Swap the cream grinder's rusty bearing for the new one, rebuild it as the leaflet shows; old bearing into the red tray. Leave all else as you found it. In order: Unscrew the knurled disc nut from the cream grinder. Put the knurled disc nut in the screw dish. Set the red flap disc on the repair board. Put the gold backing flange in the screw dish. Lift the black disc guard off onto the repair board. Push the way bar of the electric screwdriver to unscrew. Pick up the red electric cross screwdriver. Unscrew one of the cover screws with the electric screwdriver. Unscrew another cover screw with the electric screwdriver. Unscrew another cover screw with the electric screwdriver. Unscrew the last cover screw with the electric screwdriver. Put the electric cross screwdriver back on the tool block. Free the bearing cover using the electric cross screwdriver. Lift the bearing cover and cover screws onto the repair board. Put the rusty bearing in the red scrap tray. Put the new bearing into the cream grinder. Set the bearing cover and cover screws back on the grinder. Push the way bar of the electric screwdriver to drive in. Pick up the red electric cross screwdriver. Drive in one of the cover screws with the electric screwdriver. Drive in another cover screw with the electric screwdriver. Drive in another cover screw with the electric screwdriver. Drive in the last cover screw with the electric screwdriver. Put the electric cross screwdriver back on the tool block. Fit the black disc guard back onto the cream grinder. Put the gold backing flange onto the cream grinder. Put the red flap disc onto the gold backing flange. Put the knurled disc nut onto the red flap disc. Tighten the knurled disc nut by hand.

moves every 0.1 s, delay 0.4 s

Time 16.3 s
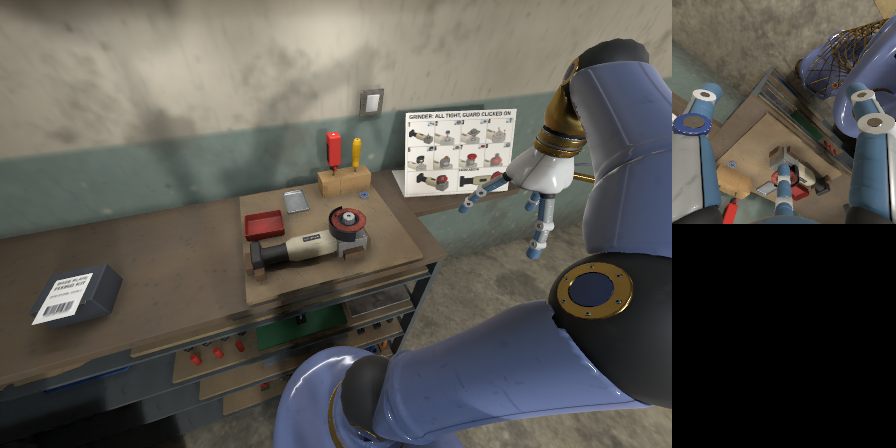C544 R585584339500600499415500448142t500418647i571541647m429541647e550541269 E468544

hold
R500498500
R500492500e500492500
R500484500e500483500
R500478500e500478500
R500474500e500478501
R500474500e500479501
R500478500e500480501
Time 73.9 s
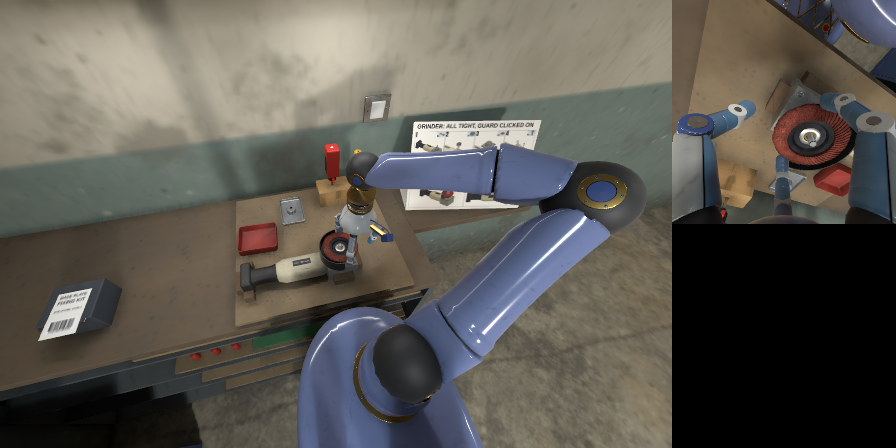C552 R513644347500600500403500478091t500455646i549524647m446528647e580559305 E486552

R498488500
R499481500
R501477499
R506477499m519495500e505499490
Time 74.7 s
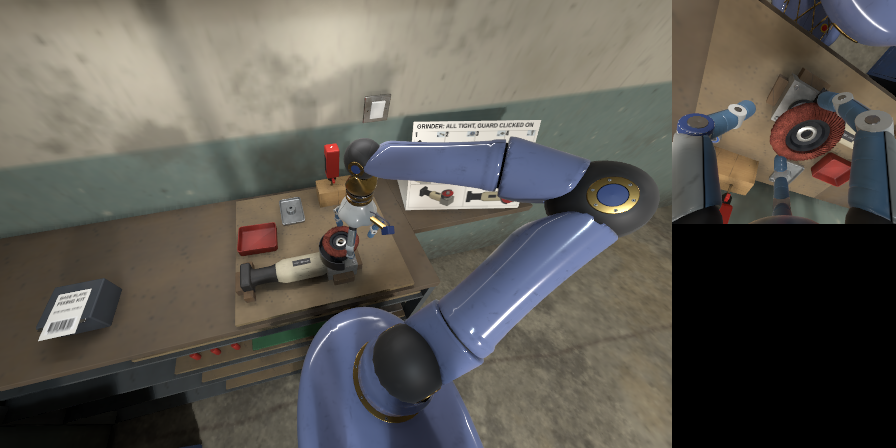C552 R514634347500600500403500478089t500455646i549521647m446525647e580557302 E486552

R549530496e526522473
R542539496e521522481
R529546497e515520492
R515547499e510517503
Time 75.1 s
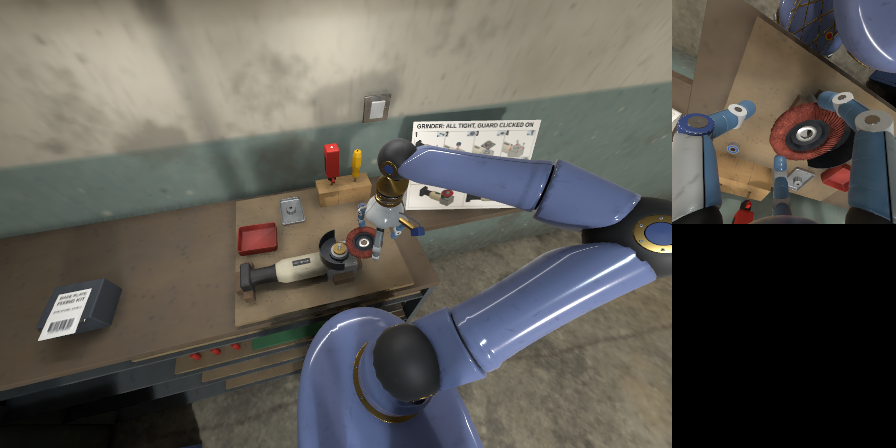C552 R534638345499600500403499478089t500455646i549521647m446525647e593564289 E486552

R505539500e506514509
R501528500
R500519499
R500512500
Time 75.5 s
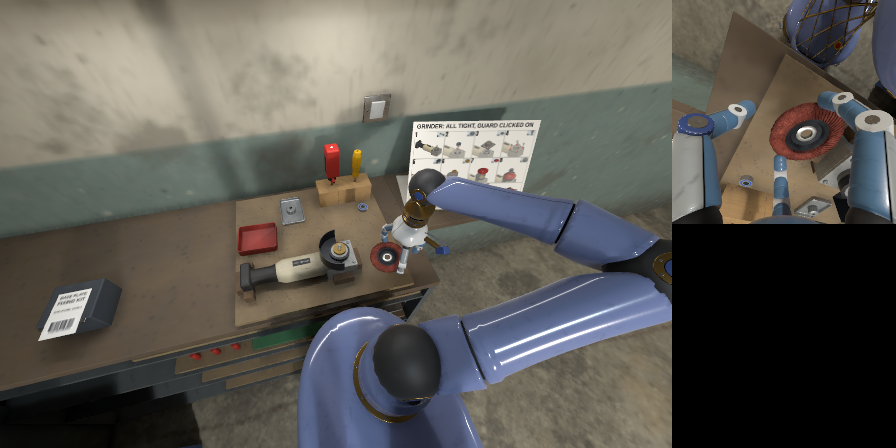C552 R547659343499600499403499478089t500455646i549521647m446525647e600574285 E486552

R499506500
hold
hold
hold
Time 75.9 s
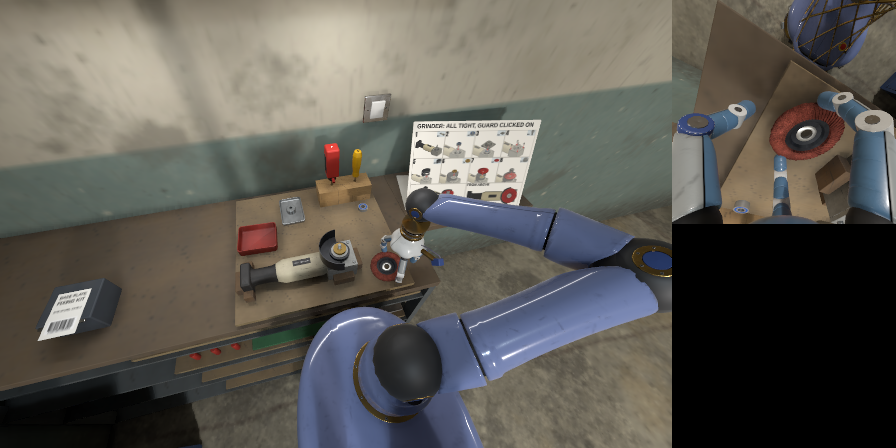C552 R548667343500600500403500478089t500455646i549521647m446525647e601577288 E486552

hold
hold
Ri483494499m518494500
Rt500497500i487496499m514496500
Rt500488501i496505501m505501501
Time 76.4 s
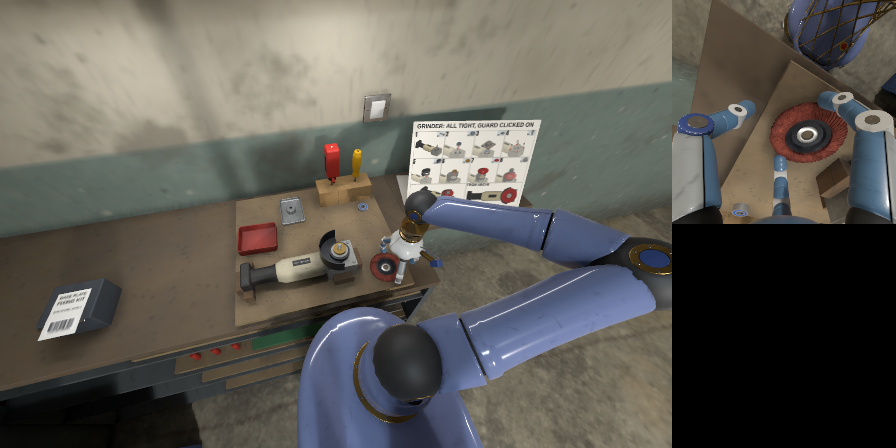C552 R547667343500600500403500478089t500455646i549521647m446525647e601577288 E486552

Rt500480501i506512501m498508500
Rt500482500i509513500m496509500
Ri509510499m496507499
Ri505505499m497504499
Ri501501499m499502499
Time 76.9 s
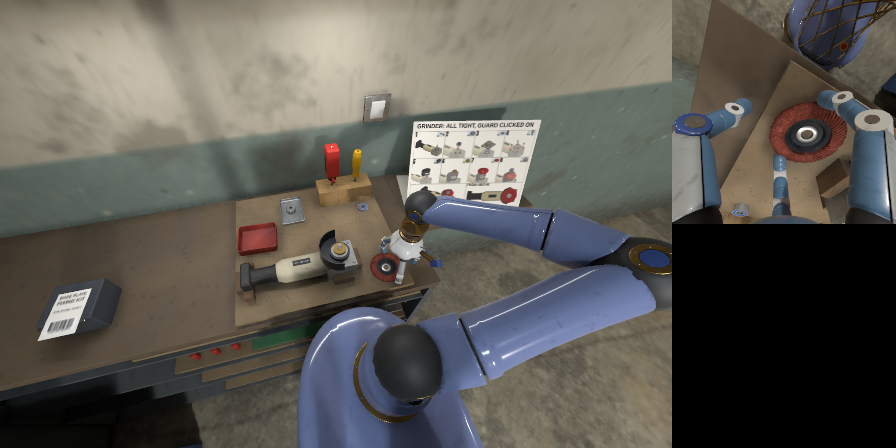C552 R547667343500600500403500478100t500444648i551525647m445527647e601577288 E486552

hold
Rm501500500
hold
hold
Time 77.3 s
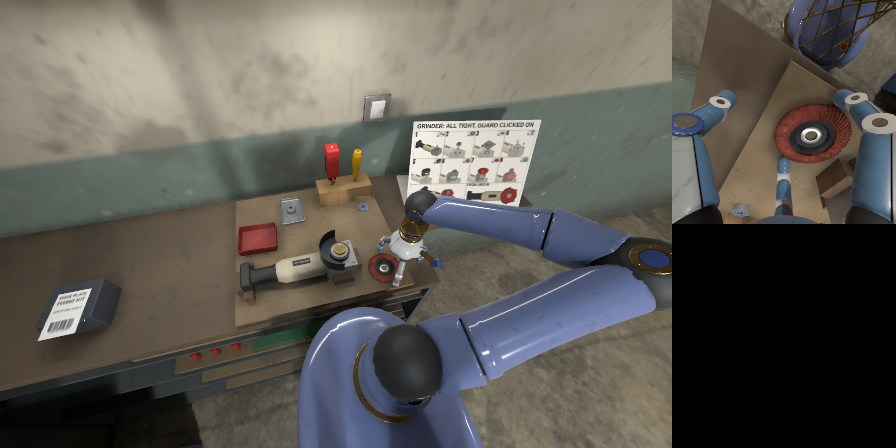C552 R547667343500600500403500478118t500434647i558534646m442534646e601577288 E486552

R501499500
hold
R500499500
hold
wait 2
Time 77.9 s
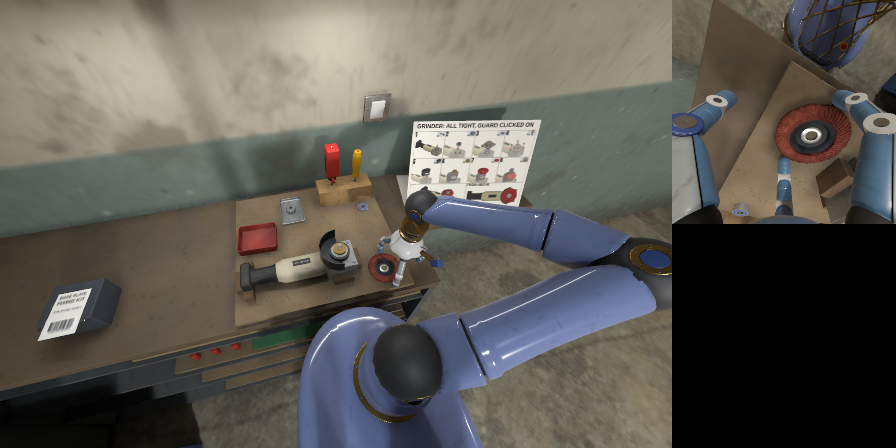C552 R548667343500600500403500478118t500433647i558533646m442534647e601577288 E486552

R500499500
R501495500
R502490500i498499500m501499500
R501485501t500502500i496498501m503498501
R499482501t500500499i499499500m501499500
R495482500t500504500i497498500m504498500
R491483500t500501500i499500500m500499500
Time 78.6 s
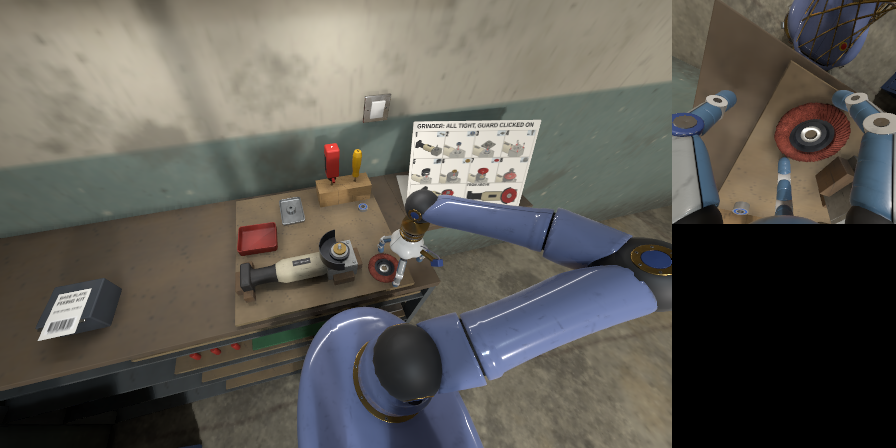C552 R548665343500600500403500478118t500433647i558533646m442534647e601576287 E486552

R487485500t500504501i494497501m505497501e496495505
R484488500t500501500i497498500m503498500
R482489500t500504500i496498500m503498500
R481489501t500504500i497498500m503499500
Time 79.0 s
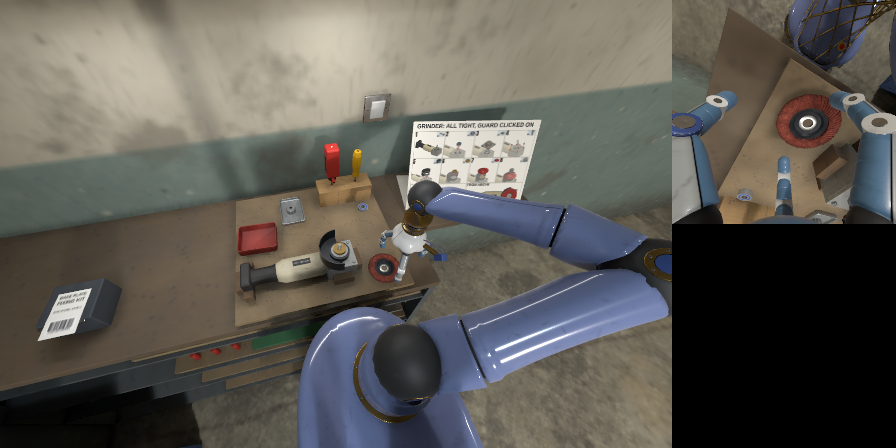C552 R547658343500600500403500478111t500436647i555532646m445532647e599572286 E486552

R480489501t500509500i496498500m503498500
R481490500t500504500i496498500m504498500
R481490500t500507500i496498500
R480490500t500502500i496497500m504498500
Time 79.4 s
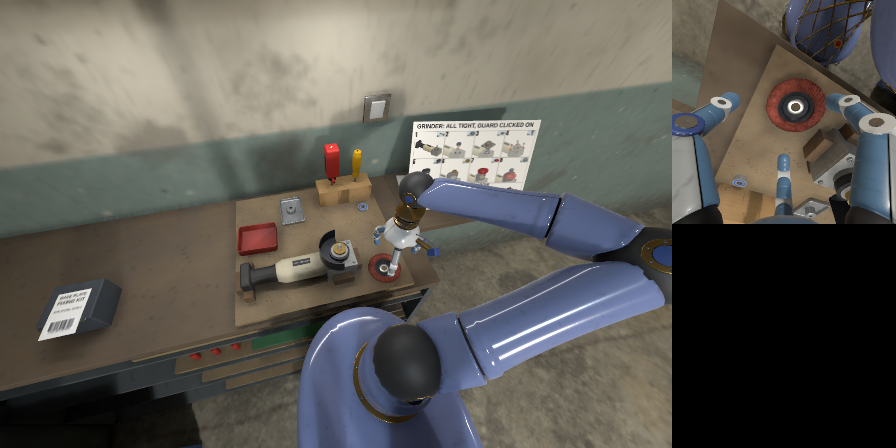C552 R538652344500600500403500478102t500440647i550529647m449529647e596569290 E486552

R480490500t500507500i496497500e492495512
R481489500t500501500i496497500m504497500e492496512
R481489500t500506500i496498500m504498500
R481490500i496498500m505497500
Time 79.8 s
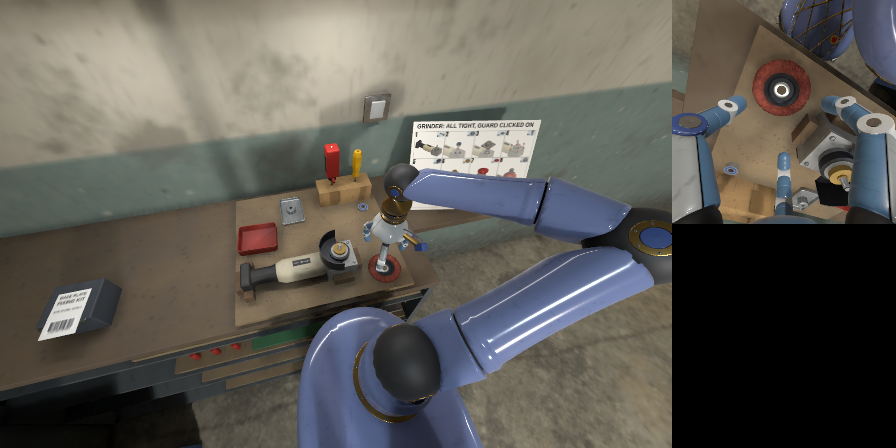C552 R531648344500600500403500478092t500447647i546527647m452528647e591565294 E486552

R480490500i496498500
R480490501t500505500i496498500m505497500
R481489501t500505500i496497500m504498500
R481489500t500505500i496497500m505497500
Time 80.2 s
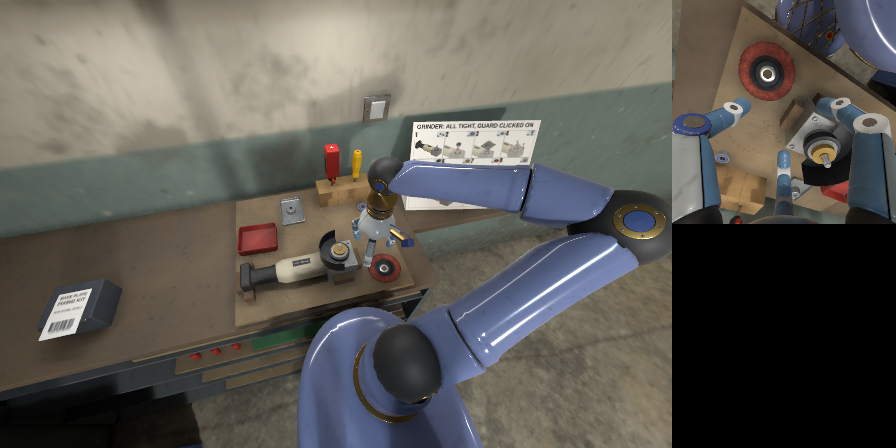C552 R522643344500600500403500478082t500452647i542524647m456525647e587562299 E486552

R481490500t500505500i495497500m505497500e488496510
R481490500t500506500i495498500m505497500e488497510
R482492500t500506500i495498500m505497500
R485496500t500506500i495497500m505497500
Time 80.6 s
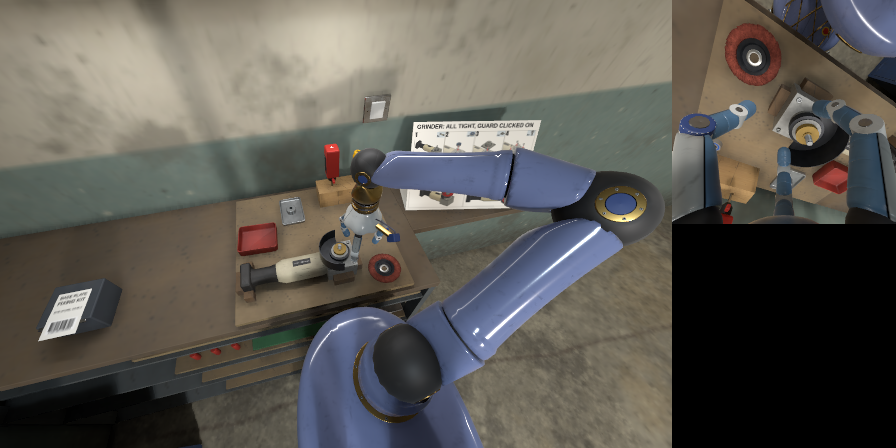C552 R513638344500600500402500478069t500458647i537521647m462522647e581559303 E486552

R488503500t500505500i495497500m505497500
R492508500t500504500i495497500m505497500
R496514500t500503499i497498499m503498499
R498520500t500506498i493496498m507496498
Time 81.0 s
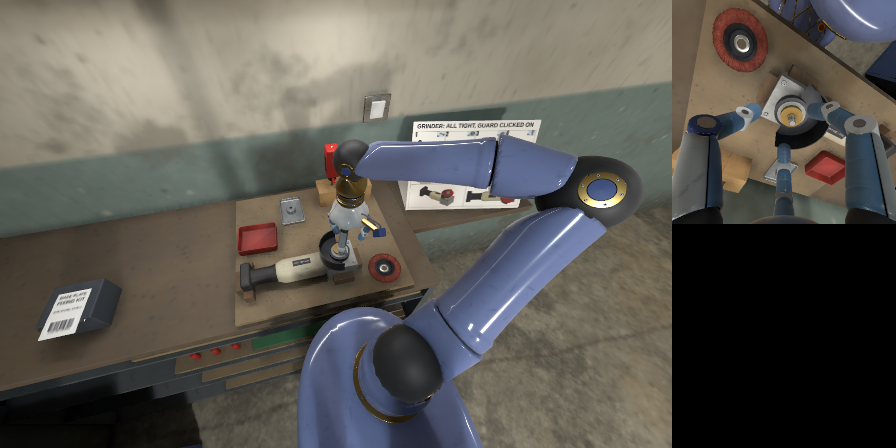C552 R505635344500600500402500478056t500466647i531518647m468518647e576556307 E486552

R499521500t500501500i499499500m502499500
R500517500e500505508
R501510500i502501501
hold
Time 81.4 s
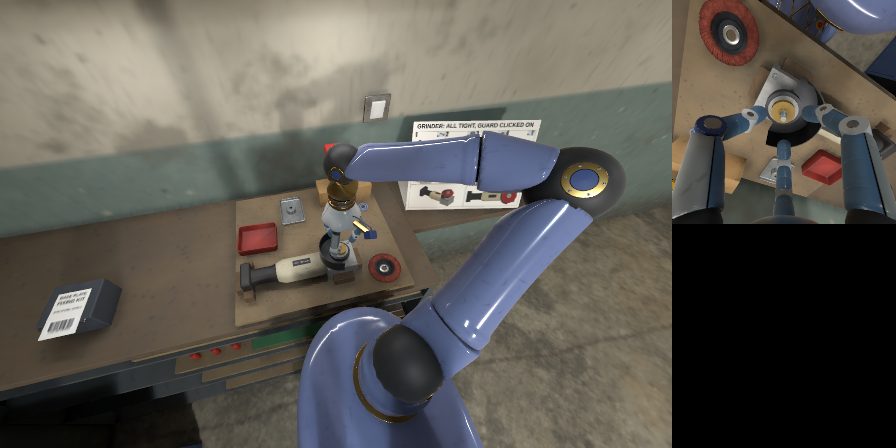C552 R503639344500600500403500478046t500470646i527515646m472516647e573556310 E486552

hold
Rt500501500i499500500m501499500
Rt500505500i496498500m505497500
hold
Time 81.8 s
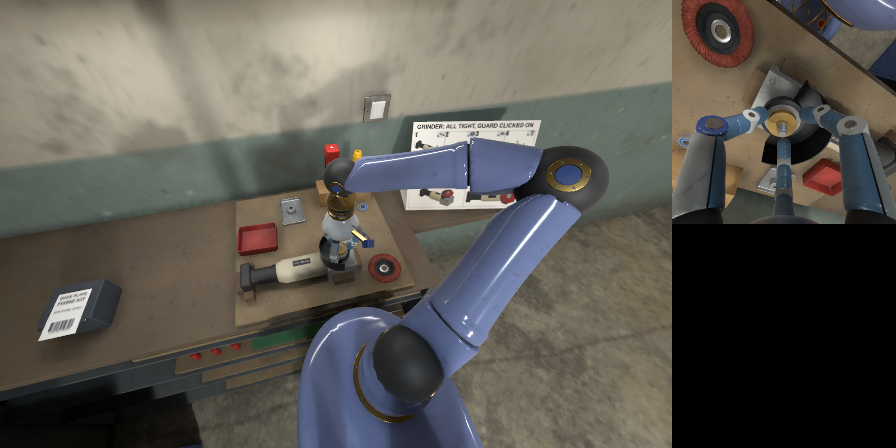C552 R503646345500600500403500478043t500471647i525514646m474515647e573558312 E486552

Rt500505500i496498500m505497500
R500500500t500505500i496498500m505497500
Rt500500499i496498500m501500500
Rt500499499i496498500m500500499
Rt500504499i498499499m505497498
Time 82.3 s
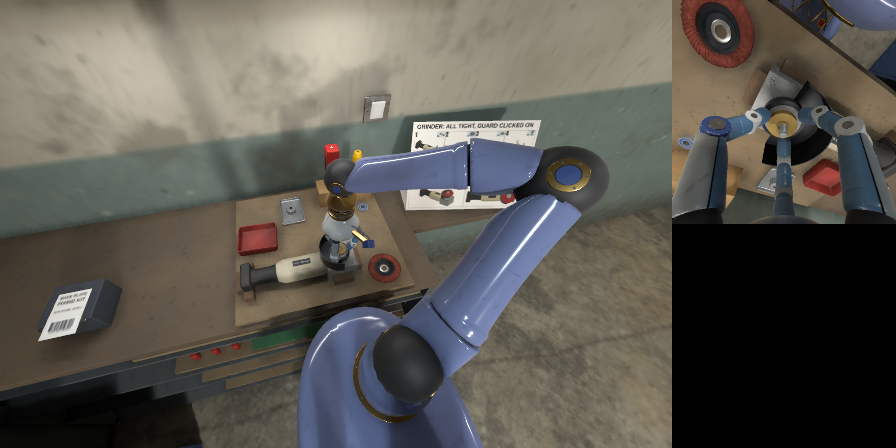C552 R503646345500600500403500478035t500475647i522513646m478513647e573558312 E486552

Rt500508498i494496497m509494496
Rm510495497
Ri492496496m510494496
Rt500507497
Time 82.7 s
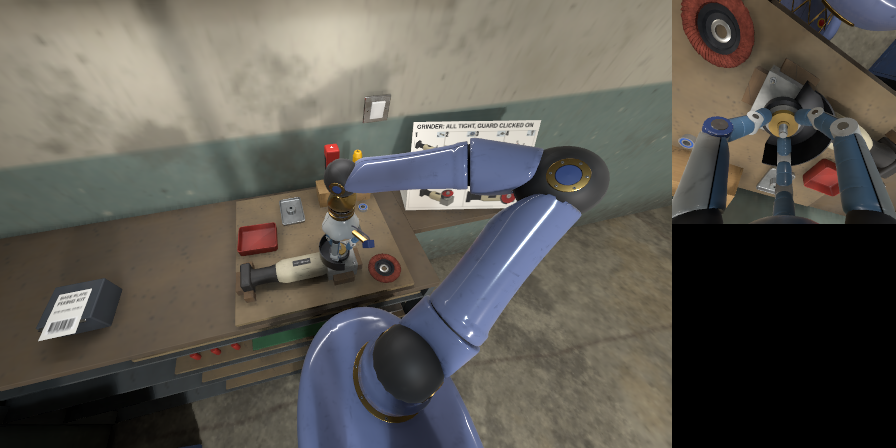C552 R503646344500600500403500478032t500475646i519511647m478512647e573558312 E486552

Rt500507498i492497497
hold
hold
R500492500
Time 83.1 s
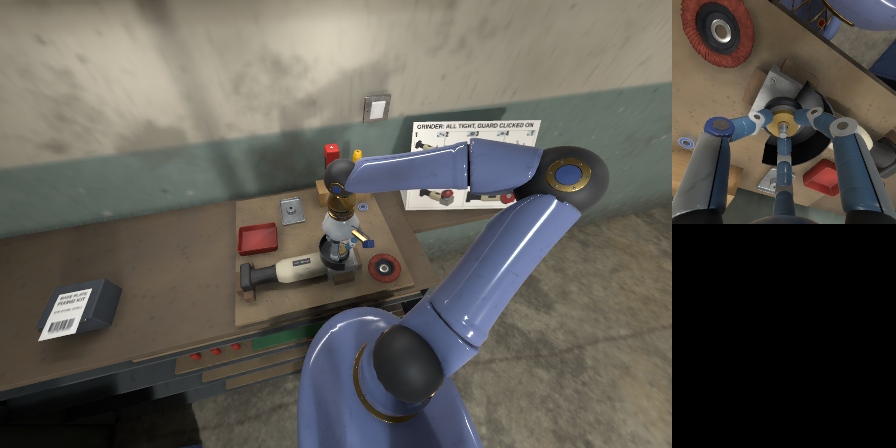C552 R503646345500600500403500478029t500477646i519510646m480512647e573558312 E486552

R499484500
R499478500500501500500
R498477502500502500500
R489483514500506500500t500508497m510494496
R479491528499509500500t500507497e476498520
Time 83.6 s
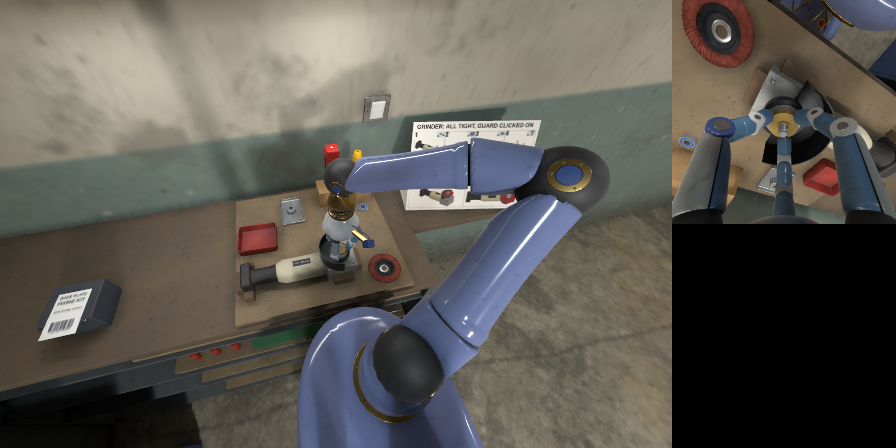C552 R503644344500600500403500478029t500477647i519511646m480512647e574557311 E486552

R469502538499511500500t500508497i491497497m511494496e468504532
R465511543500511500500t500509497i490496496m512493495e463510538
R464514545501511500500t500509496i489495495m513492494e462514538
R464515546501511500500
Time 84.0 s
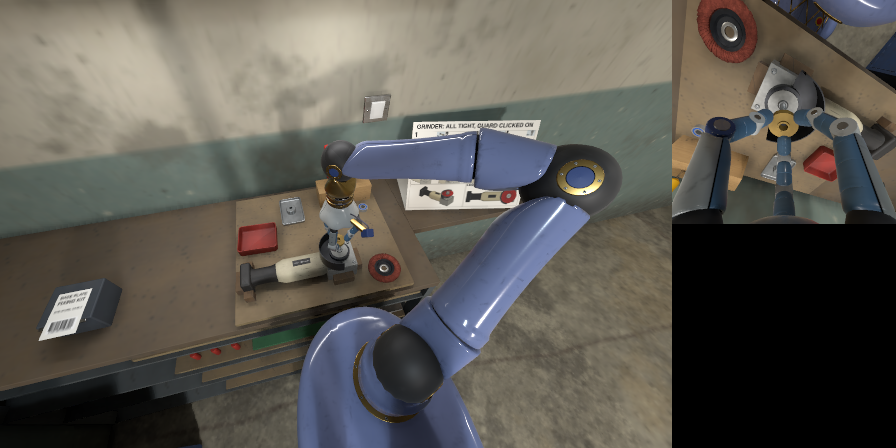C552 R498635351500600500401500486029t500477647i519511646m480512647e568555313 E486552

R464516546501511501500
R464516547502511501500
R465516546502511501500
R465517545502511500500
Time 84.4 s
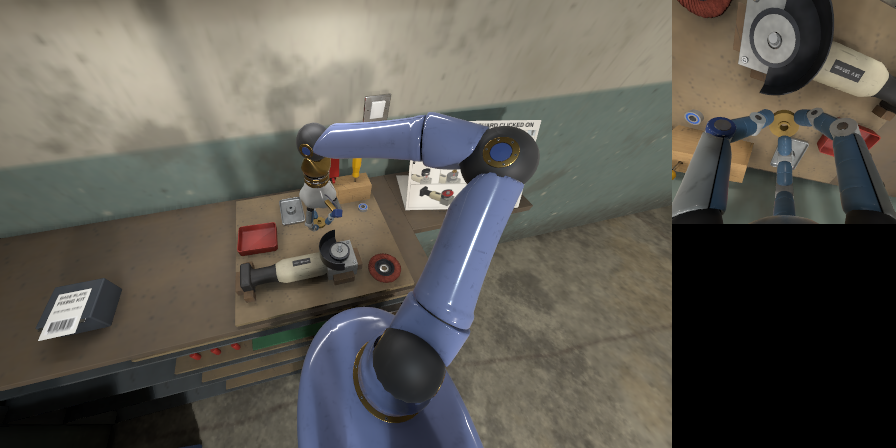C552 R485640367500600499400500500029t500478646i519511646m480513647e552561330 E486552

R468522540502511500500
R474527533502510500500
R485527519501507501500
R495524508501504501500i489496496
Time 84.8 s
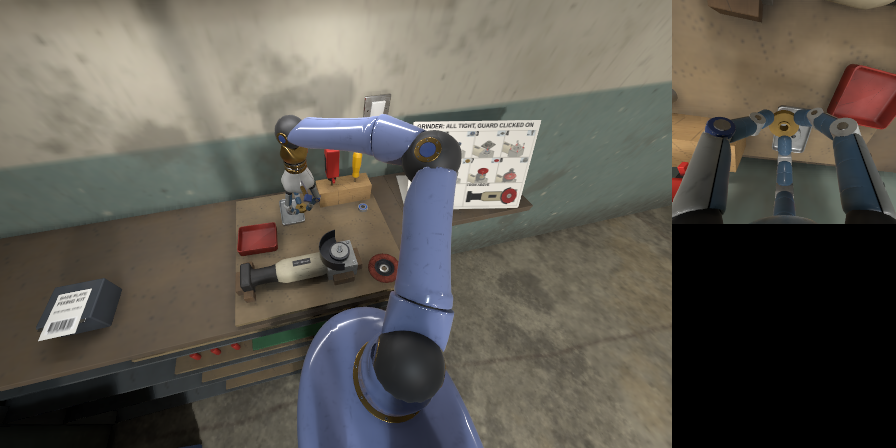C552 R470647387500600499401500517029t500478646i518511646m480513647e533574343 E486552

R500518502
R500513500
R500506500501500500500t500507497i490497496m511493495
Rt500506498i492498497m510494496
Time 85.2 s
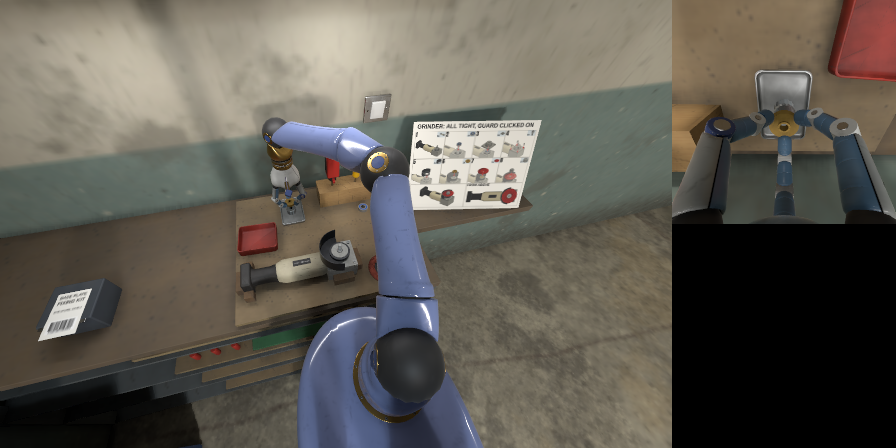C552 R461658399500600499404500529029t500478646i518511646m480513647e523584348 E486552

R500501500t500507497i491497496m511493495
Rt500506498
Rt500505498i493498497m508494496
Rt500502499i498499499m503498499
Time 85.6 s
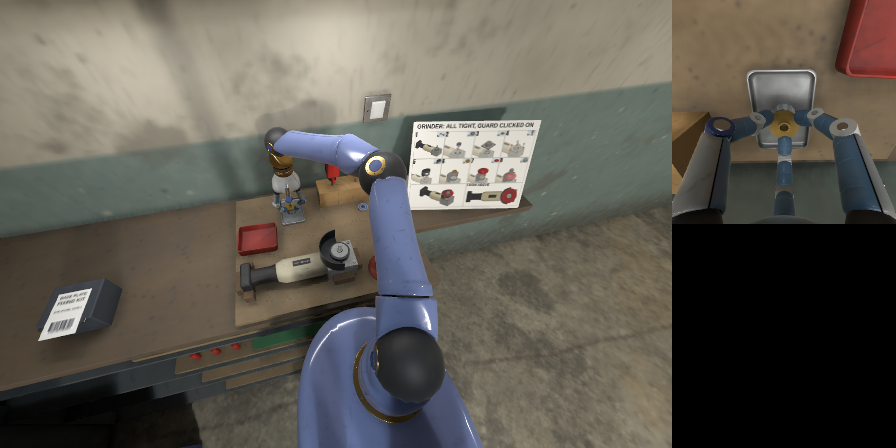C552 R461662399500600500404500529029t500478646i519512646m480513647e523585348 E486552

Rt500499500i501500500m499500500
Rt500499500i501501500m499501500
Rt500498500i501501500m498501500
Rt500498500i502501500m498501500
Rt500494500i505503500m496502500
Ri506503500m496502500
Rt500496500m497501499
Rt500498500i502501500
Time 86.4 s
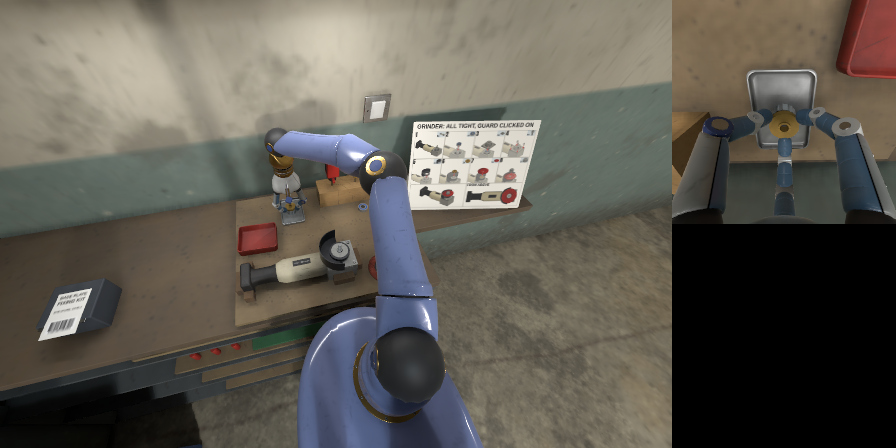C552 R461662399500600500404500529035t500475646i521513647m477515647e523585348 E486552

hold
hold
hold
R500499500
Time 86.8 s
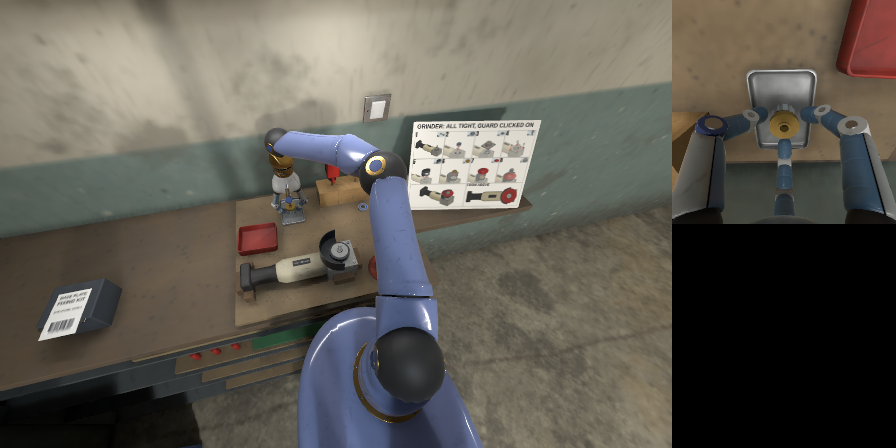C552 R461662399500600500404500529045t500470646i526516647m474516646e523585348 E486552

R500497500i501500500
R500490499500502500500
R501482499500504500500t500497500i503501500m497501500
R504477495500509500500
R507478490500515500500t500497500i502501500
R512482484500518500500t500496500i503502500m497502500
R515486478499519500500t500497500
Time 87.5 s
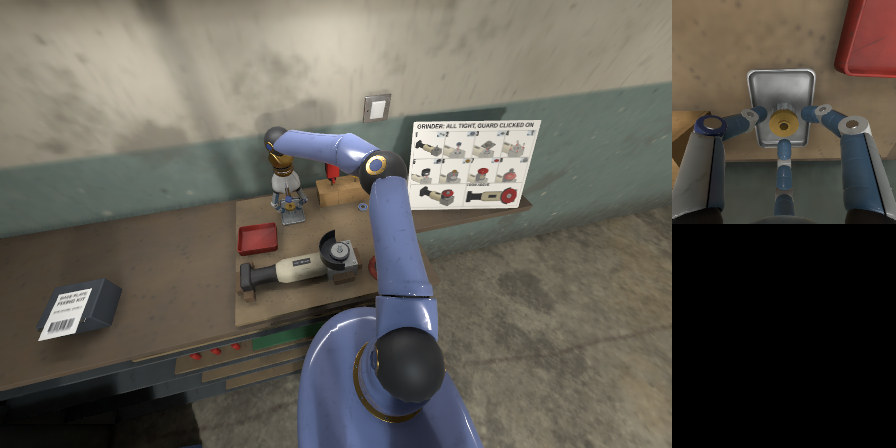C552 R461659399500600500405500531046t500469646i527516647m473516646e524583347 E486552

R518489474499519500500t500495500i505503500m495503500
R518490473499518500500t500498500i502502500m498501500
R518490474499518500500t500494500i505503500m495503500
R518491474498519500500t500497500i502501500m498501500
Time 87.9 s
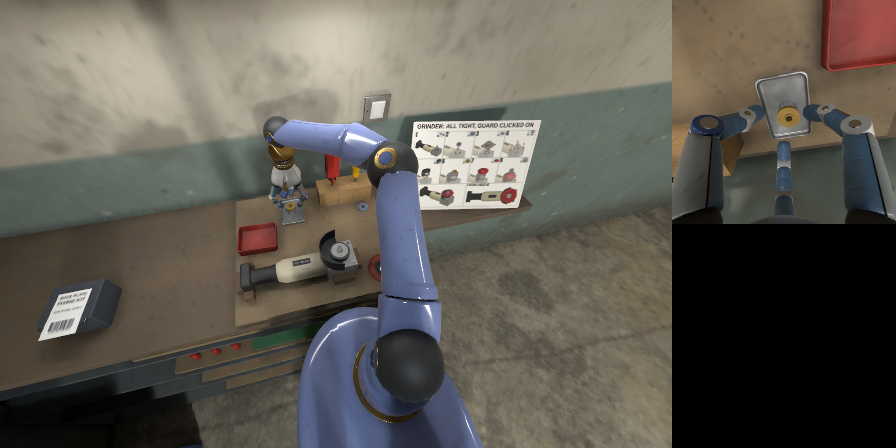C552 R465651394500600501414499552054t500465646i530517647m470518646e530574343 E486552

R519491473498519499500t500494500i506503500m494503500
R519490473499518499500t500498500i503501500m497501500
R518490473499518500500t500494500i506503500m494503500
R518491473499518500500t500498500i502501500m498501500e510476472
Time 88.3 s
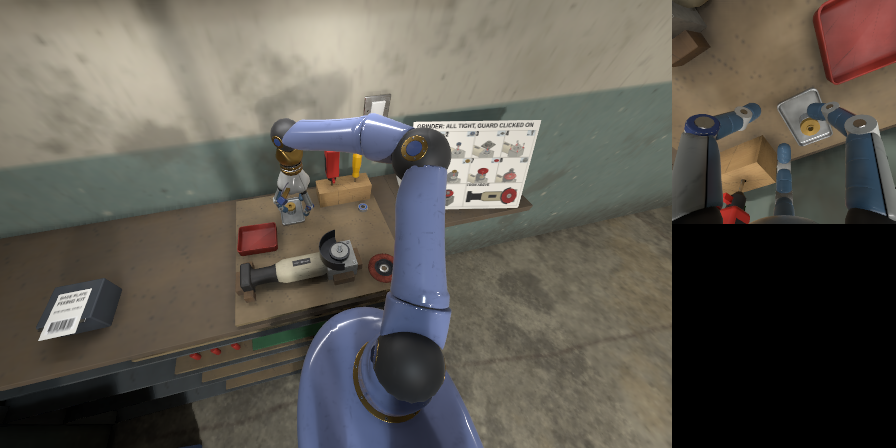C552 R473646381499600501435499576065t500459646i535520647m465520646e539563335 E486552

R518491473499519500500t500493500i506504500m494504500e507476469
R518491473499519500500t500498500i502502500m498502500e506477468
R519490474499518500500t500493500i506504500m494504500
R519490474499518500500t500498500i502501500m498501500
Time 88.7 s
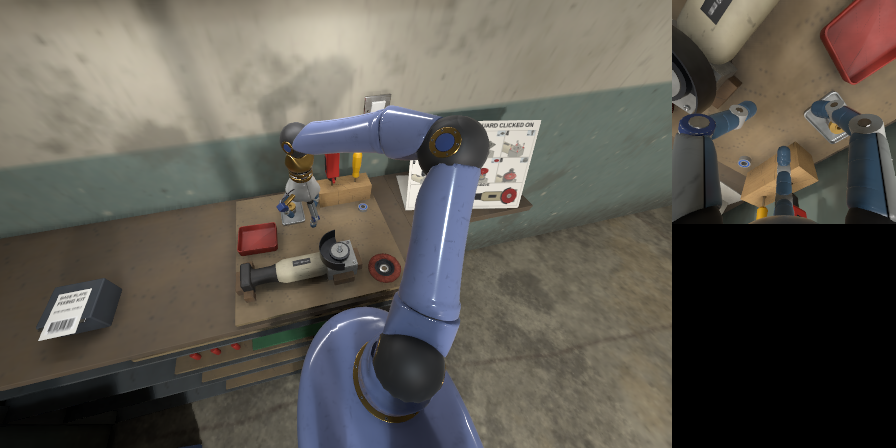C552 R480642370500600501455499589074t500455647i539522647m461522646e544552324 E486552

R518490474499518500500t500493500i506503500m494503500
R518491474499518500500t500498500i502501500m498501500
R518493475499519500500t500493500i506504500m494504500
R516497477499519500500t500498500i502501500m498501500
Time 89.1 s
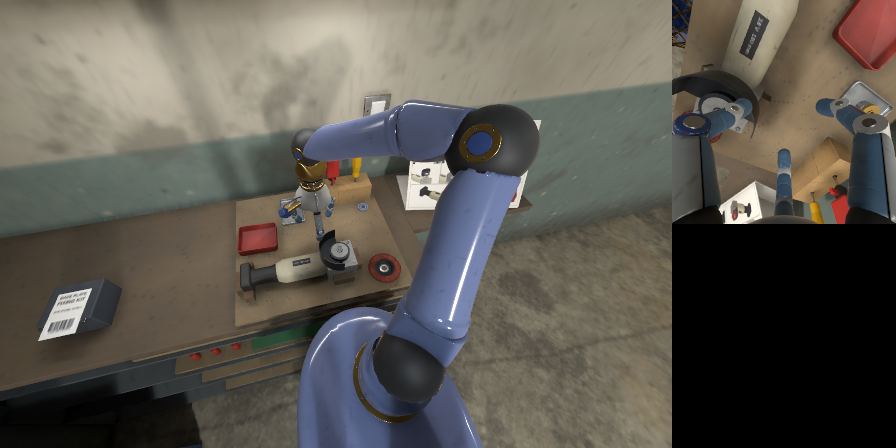C552 R488638359500600501481499598085t500449647i544525647m456525646e546542308 E486552

R512506483498518499500t500493500i506504500m494504500
R508516490498517499500
R503524496499511500500t500496500m496502500
R501528498
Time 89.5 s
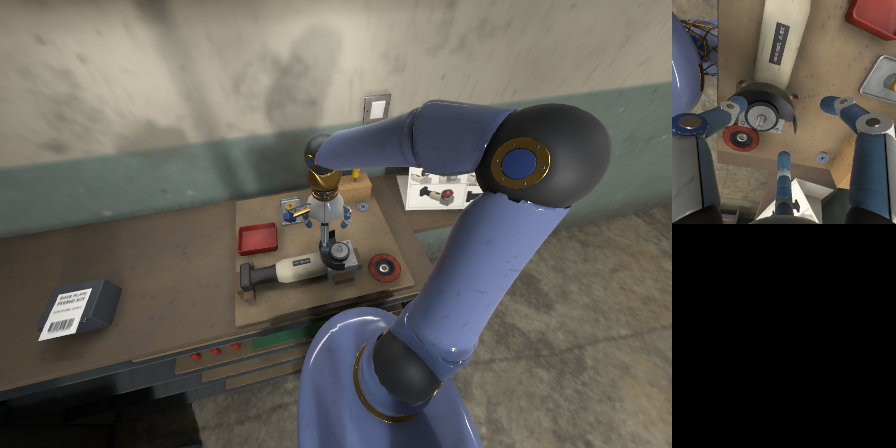C552 R495635348499600501509499600096t500443647i548528647m452528647e543535291 E486552

R500524499
R500517500
R500508500
R500502500
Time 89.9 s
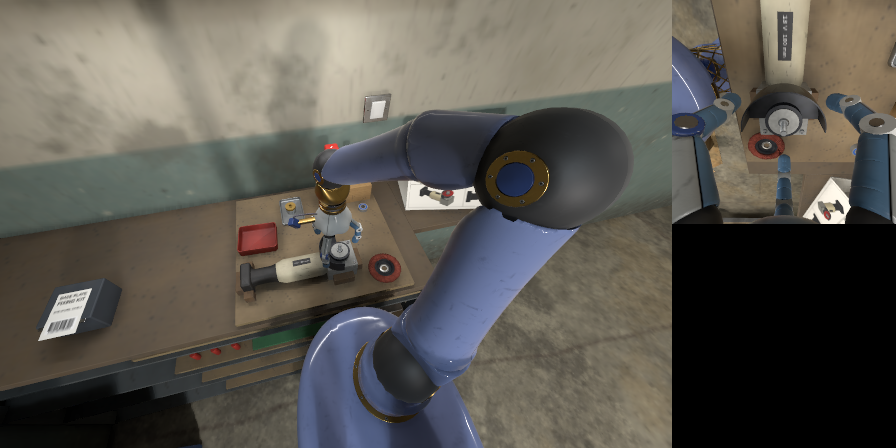C552 R498643344500600500529500596107t500438647i553531647m447531647e542535293 E486552

hold
Rt500506500i499499500m502499500
Rt500508500i497498500m504498500
hold
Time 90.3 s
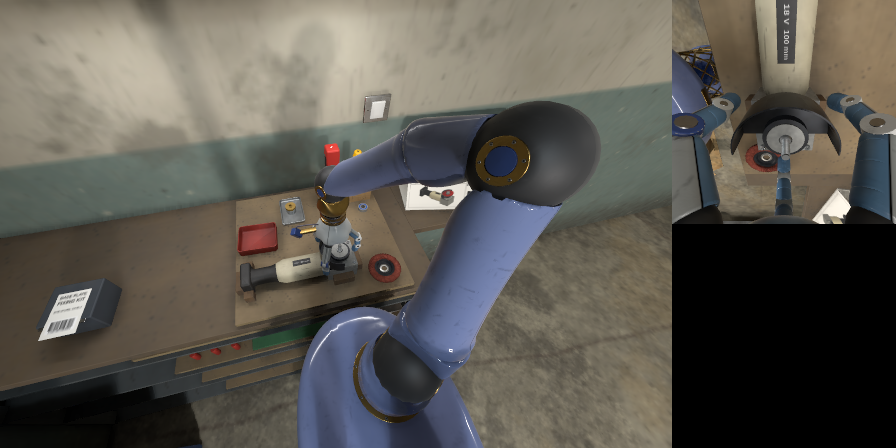C552 R498649343500600500529500596107t500438647i553531647m447531647e542537297 E486552

Rt500502500i496498500m504497500
Ri496498500m504497500
R500500500500501500500i496498500m504497500
Rt500501500i496497500m504498500
Rt500502500i496497500m500501500
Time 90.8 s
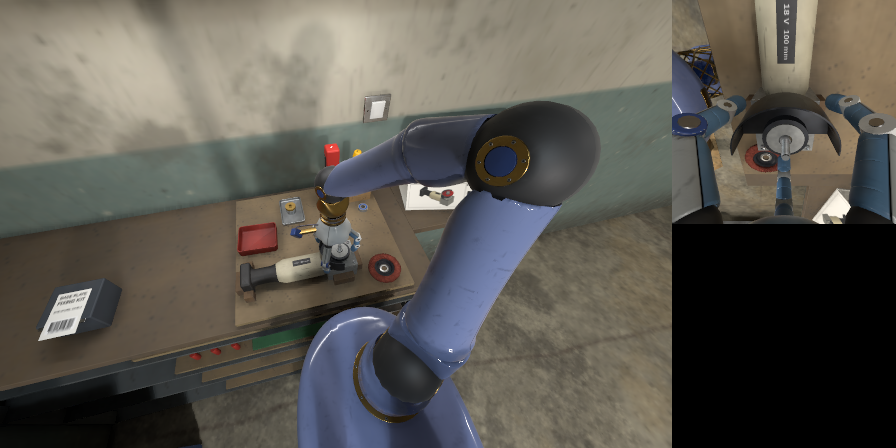C552 R498649343500600500529500596097t500446647i550529647m451529647e542536297 E486552

Rt500503500i501500500
Rt500503500i501500500
Rt500503500
Rt500504500
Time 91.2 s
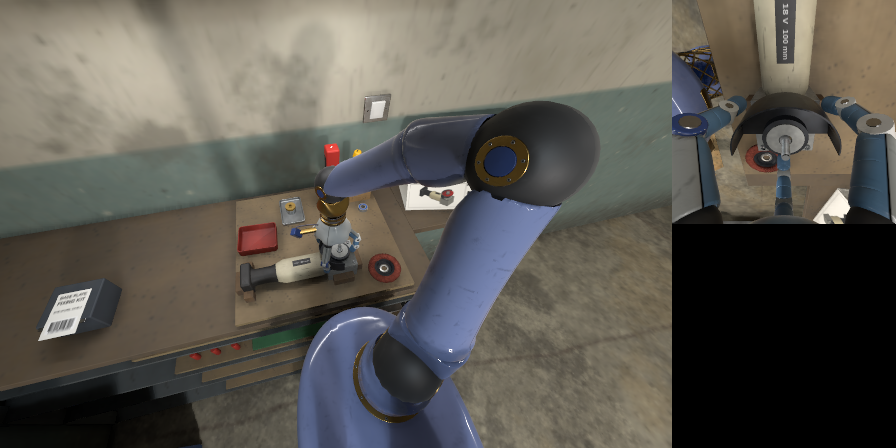C552 R498649343500600500530500595092t500446647i547527647m452527647e542536297 E486552

Rt500499500m500499500
Rt500510499i486492499m514491499
Rt500521496i472484494m528483494
Rt500530493i463479489m538479489
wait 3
Ri465482489
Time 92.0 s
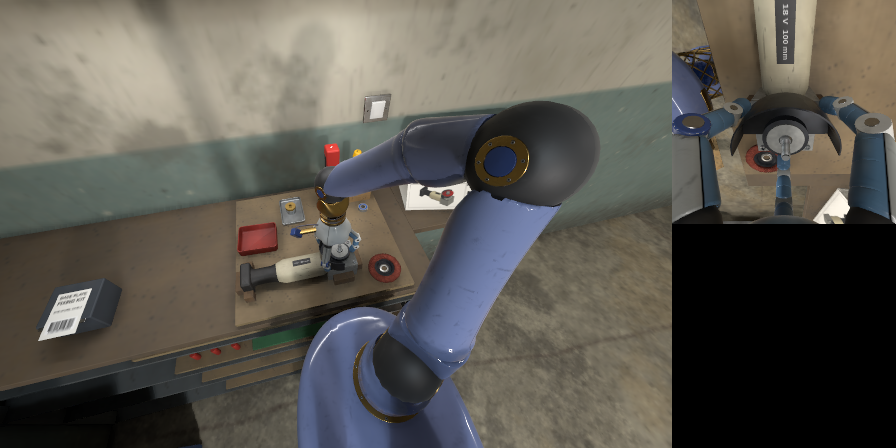C552 R498649343500600500530500595086t500452646i545524646m454526646e542536297 E486552

Rt500527494i466482490m536481490
R501497501t500525494i467483491m534481491
R501495501t500524495i468484492m533482492
R501493501i469485492m532483492
R501492501t500523496i470485493m532483493
R500487501i470486493m531483493
R500480501
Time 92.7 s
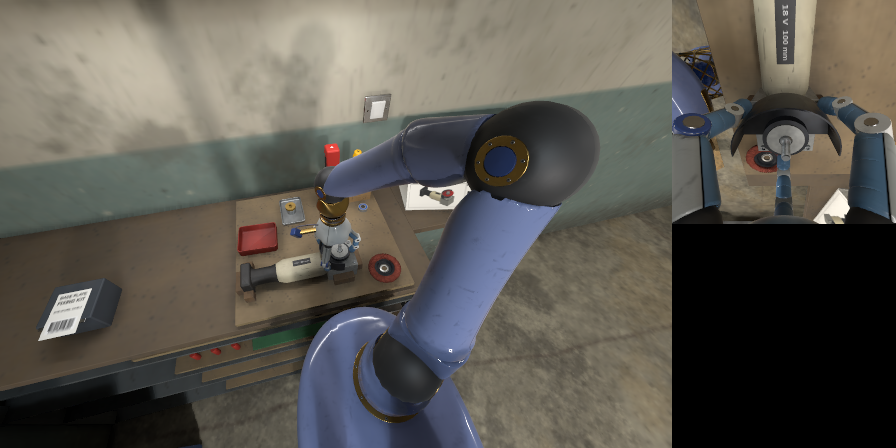C552 R498649343500600500530500595086t500452646i545524646m454526646e542536296 E486552

R500472501500501500500
R499469504500504500500
R496480518500508500500e501502506
R493494532500510500500e510511535
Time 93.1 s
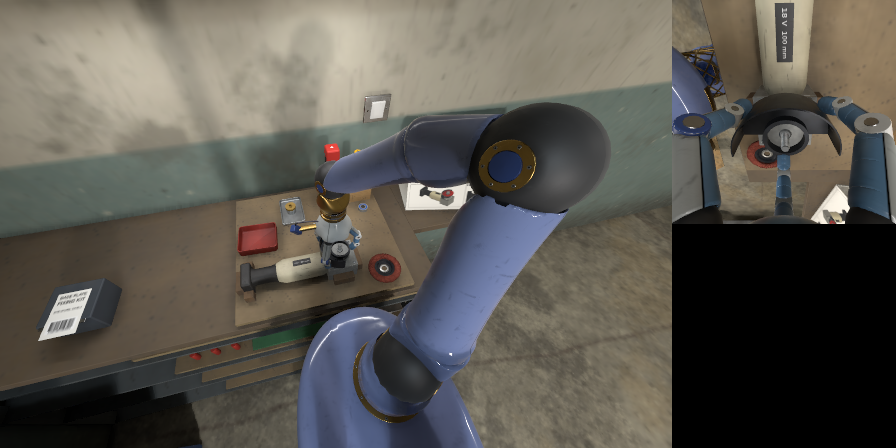C552 R498643344500600500530500595086t500452646i545525646m454527646e541535291 E486552

R490505542499512500500t500521495i471486493m530483493
R488511548500514500500
R488518549501515500500
R489527546501516500500e498530550
